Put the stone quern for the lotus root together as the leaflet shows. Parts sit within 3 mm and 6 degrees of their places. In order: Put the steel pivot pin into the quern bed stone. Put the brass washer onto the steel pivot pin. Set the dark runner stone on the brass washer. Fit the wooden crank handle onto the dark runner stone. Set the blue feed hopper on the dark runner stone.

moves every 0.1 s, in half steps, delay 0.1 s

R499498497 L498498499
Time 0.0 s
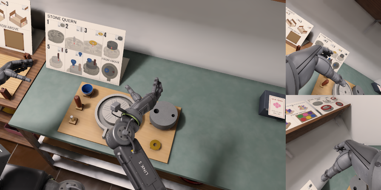C558 R502683376483523596597489520081t513490603i518589604m503590605r489590602l476588586e519706268 L396707405594531515520486403081t513510603i518411604m503411605r489410602l476412586e293723368

B500496499
B500487497
R502500497 L502500497 B500475495
B499463492
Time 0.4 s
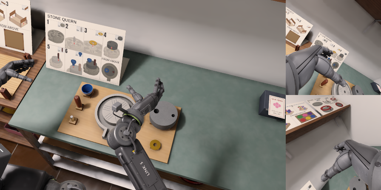C558 R507682374484523596598489519081t513490603i518589604m503590605r489590602l476588586e524706266 L401707404594531514519485403081t513510603i518411604m503411605r489410602l476412586e299723368

B499453489
B499445488
B499441487
B499439487
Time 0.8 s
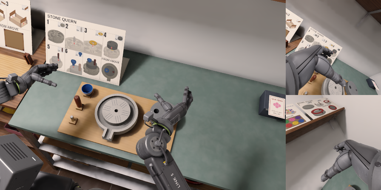C558 R533683365487523597598489516081t513490603i518589604m503590605r489590602l476588586e545706257 L429707399594531510516486402081t513510603i518411604m503411605r489410602l476412586e323723367

B499441487
B499445488
B499452489
B499462491
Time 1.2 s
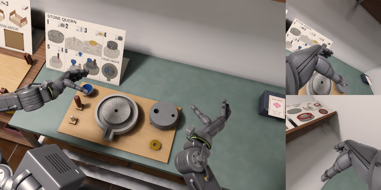C558 R560683355491523597599489512081t513490603i518589604m503590605r489590602l476588586e567706247 L457707392595531507512486402081t513510603i518411604m503411605r489410602l476412586e349723364

B499474494
B500486497
hold
hold
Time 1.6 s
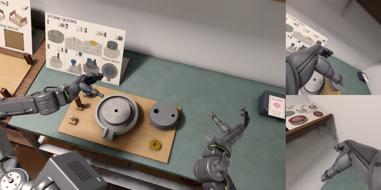C558 R568683351492523597599489511081t513490603i518589604m503590605r489590602l476588586e574706244 L465707390595531506511486402081t513510603i518411604m503411605r489410602l476412586e357723363

hold
hold
hold
hold
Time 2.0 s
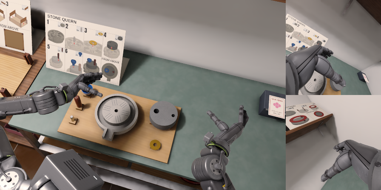C558 R567683352492523597599489511081t513490603i518589604m503590605r489590602l476588586e574706243 L464707391595531506511486402081t513510603i518411604m503411605r489410602l476412586e357723364

hold
hold
L497498498
R499492497e502494501 L499492497e500492500
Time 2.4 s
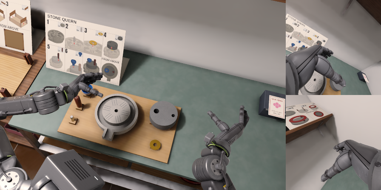C558 R567683352492523597599489511081t513490603i518589604m503590605r489590602l476588586e574706243 L464707391595531506511486402081t513510603i518411604m503411605r489410602l476412586e357723364

R499480497e502482501 L499480497e500482500
R499464497e500464500 L499464497e500466500
R497450498e501450503 L497450498e500452500
R497436498e503444507 L497436498e502440501
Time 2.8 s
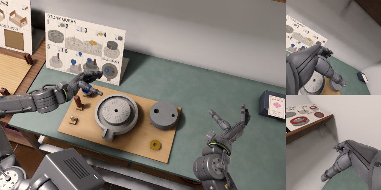C558 R567680352492523597599489511081t513490603i518589604m503590605r489590602l476588586e574704243 L464704390595531506511486402081t513510603i518411604m503411605r489410602l476412586e358721364

R497424498e506444513 L497424498e503434502
R499426497e505446510 L498428499e503436502
R499436497e501446506 L498438499e502440501
R499448497e502450501 L499450497e500450500
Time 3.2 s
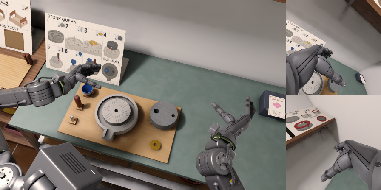C558 R567667352492523597599489511081t513490603i518589604m503590605r489590602l476588586e575693245 L464692391595531506511486402081t513510603i518411604m503411605r489410602l476412586e358709364

R497446498e501448503 L499446497e500448500
R497446498e502448501 L498446496e502448501
R497446498e502446501 L498444499e500446500
R498442496e500444500 L498444499e500444500
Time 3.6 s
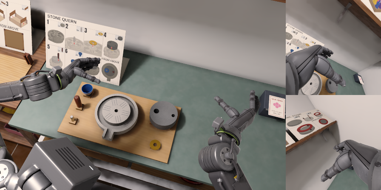C558 R567659352492523597599489511081t513490603i518589604m503590605r489590602l476588586e575684245 L464683390595531506511486402081t513510603i518411604m503411605r489410602l476412586e358700364

R498444496e500444500 L498444499e500444500
R498442499e501442503 L497442498e500444500
R498442499e501444503 L498442496e500444500
R498446499e501448503 L498446496e500448500
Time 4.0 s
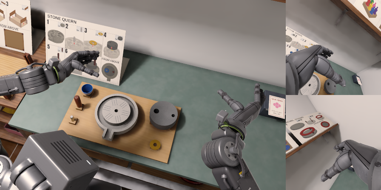C558 R567650352492523597599489511081t513490603i518589604m503590605r489590602l476588586e575675244 L464674391595531506511486402081t513510603i518411604m503411605r489410602l476412586e358691364

R498450496e502452501 L498450499e500452500
R498458496e497446493 L498458499e498454499
R498468496e496454491 L498468499e497464498
Re496470491
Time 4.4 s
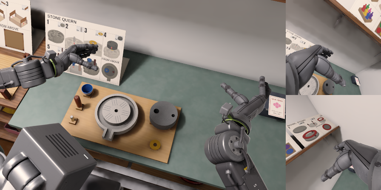C558 R567643352492523597599489511081t513490603i518589604m503590605r489590602l476588586e575669244 L464667391595531506511486402081t513510603i518411604m503411605r489410602l476412586e358685364

hold
hold
hold
hold
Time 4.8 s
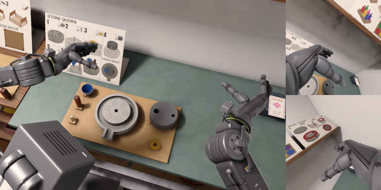C558 R567642352492523597599489511081t513490603i518589604m503590605r489590602l476588586e574665243 L464666391595531506511486402081t513510603i518411604m503411605r489410602l476412586e358682364

L498498496r500504501
Li501500500m501500500r500524499l501513505
Li502500500r501550481l504539502
Lm502500500r502549460l506553481
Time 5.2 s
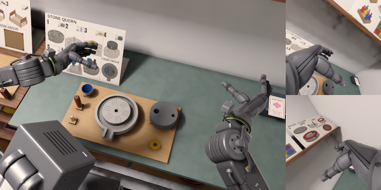C558 R567642352492523597599489511081t513490603i518589604m503590605r489590602l476588586e574665243 L464666390595531506511486402081t513510603i518411604m504411605r489427603l477421590e358682364

Lr502527457l504538461
Ll502515465
Ll500500482
Ll501500497
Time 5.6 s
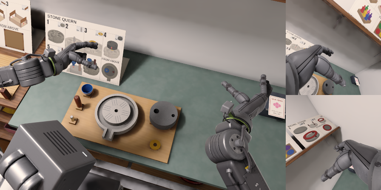C558 R567642352492523597599489511081t513490603i518589604m503590605r489590602l476588586e574665243 L464666391595531506511486402081t513511603i520411604m505411605r491466557l482468553e358682364

Lr500500499l501500498
Ri499500500m500489500r500496501
Ri497500500m500467492r500476499l501487505
Ri496500500m501453473r501450481l504461502
Ri496500500m502462461r502451459l506447481
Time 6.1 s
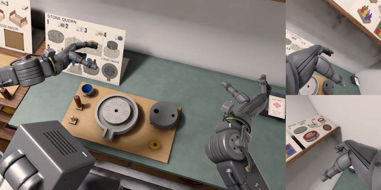C558 R567642352492523597599489511075t513490603i516589604m503565601r489573603l477579590e574665243 L464666390595531506511486402081t513511603i520411604m506411605r491466556l482468550e358682364

Rm502482467r502473457l504462461
Rl502485465
Rl500500482
Rl501500497
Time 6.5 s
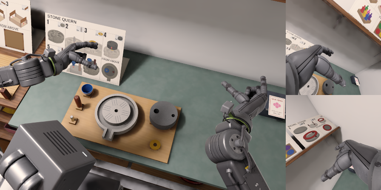C558 R567642352492523597599489511061t513489603i513589604m505537564r491534558l482532556e574665243 L464666390595531506511486402081t513511603i520411604m506411605r491466556l482468550e358682364

R501506503t500504501i500492500r500500499l501500498 L496504502t500496501i500507501m500504500
R508526514497496498500t500508500i500491499 L493518512499498502500t500490501i500513501m500510500
R516550531494492498500t500509498i500492497 L488538526500494504500t500489501i500514500m500512500
R527578548490488496500t500506497i500494494 L482560540500490504500t500487500i500511500m500512500
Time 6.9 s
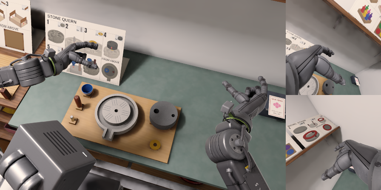C558 R568644353491523597599489512050t513496604i513580604m506537563r491534556l482532551e574665243 L464668392595532506512485402071t513504605i520422605m505418605r491466556l482468550e357684363

R532600558489486495500t500506494 L477576552500488507500t500488500i500512500m500512500
R533614564487484494500t500507500i500496501r500500499 L474588557499488509500t500488500i500511500m500512500
R529620563484482495500t500501498i500500499 L472594556499486509500t500493500i500505500m500511500
R525626561484482495500t498500498 L470598555499486509500t500496500i500503500m500505500e487530483
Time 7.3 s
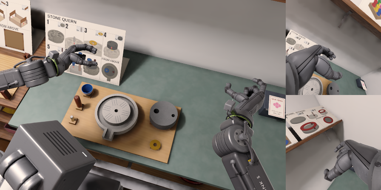C558 R573660363484530594597488521039t513504601i513575600m506537563r491534555l482532550e576667246 L461680400593535512518486403042t513489605i520436605m505433605r491466556l482468550e354689360

R520628558484482495500t500499497 L468600551501484510500t500497500m500503500e487530483
R515630552485482493500t500500498 L466602547500484512500t500496500e489528484
R508632548485480493500 L463602540500484512500t500495499i500503499m500504499r500500499e487528483
R501636543483480494500 L461604535498484511500t500499500i500501500m500501500r501500500
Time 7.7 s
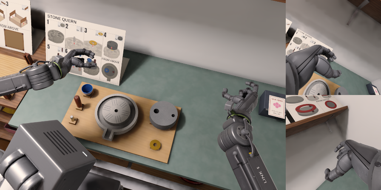C558 R576678371476537590594487530040t512503598i513575598m506537563r491534555l482532550e578671251 L456694408590539519526487404036t513486605i520437605m505437605r491466556l482468550e353693358

R494636539483480494500 L459604531498484511500t499500500
R487636532483480494500 L456606524500482512500t500501500i500499500
R481636526483480494500 L456606517500482512500i500499500m500499500
R471636520483480494500 L454606509500482512500
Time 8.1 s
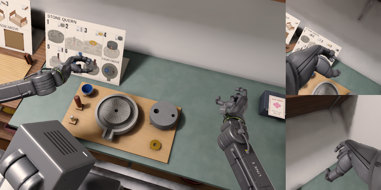C558 R575703379467547582589487544040t513503597i513575598m506537563r491534555l482532550e580680259 L449714415585546527536488407033t512484604i520438605m505438605r492466556l483468550e350699354

R464636513483480494500 L451606502498482511500
R456634506484480492500 L450606497498482511500e489526476
R451632500484480492500 L448606489500482512500e489524476
R444630495484480492500 L447604479500484512500
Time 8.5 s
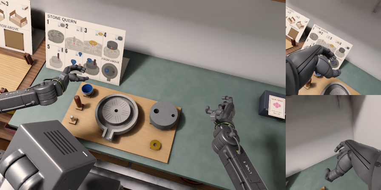C558 R571722381460554574584489553040t513503597i513575598m506537563r491534555l482532550e581687263 L443729416580550534544489411034t513484604i520438605m505438605r492466556l483468550e349703351

R438626489484480495500 L446602473500484512500
R432622483484480495500 L444598465497482512500
R427620477484480495500 L445596460498482511500
R424616474484482495500 L444594453500482512500
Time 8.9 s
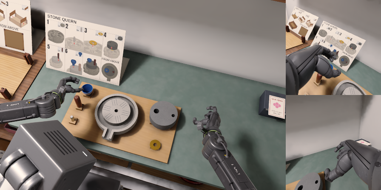C558 R561744380454562564577491563040t513503597i513575598m506537563r491534555l482532550e580696268 L434746413573555541553492416034t513484604i520438605m505438605r492466556l483468550e347707346

R420614469484482495500e484554518 L444592446500484512500
R416610464484482495500e482552517 L445588441500484512500
R413606462487482494500e480554516 L445584437498484511500
R411602458487484494500 L446580433498486511500
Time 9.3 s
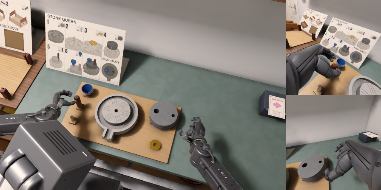C558 R547765375450569552569495572040t513503597i513575598m506537563r491534555l482532550e576707271 L424763404564560548562496422034t513484604i520438605m505438605r492466556l483468550e344711340

R411598458487484494500 L448574432499486509500e489530453
R415588458489486495500 L452564437499488509500e489532446
R425576462490488496500 L459554446498490506500e492532445
R440560467492490497500 L470540457500492504500e494526456
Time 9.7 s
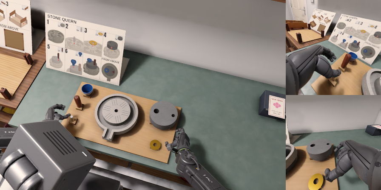C558 R534779369448573544563497578040t513503597i513575598m506537563r491534555l482532550e573714272 L416773395558563551567498426034t513484604i520438605m505438605r492466556l483468550e343715334

R458542476494492498500 L480528468500494504500
R476524485 L488516481501496503500
hold
hold
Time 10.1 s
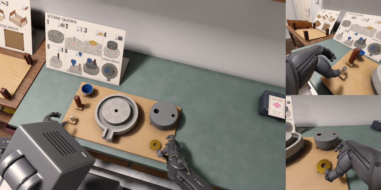C558 R526787364447575539559500581040t513503597i513575598m506537563r491534555l482532550e570719272 L412779389554565553570500429034t513484604i520438605m505438605r492466556l483468550e342718328

hold
hold
hold
R500498500
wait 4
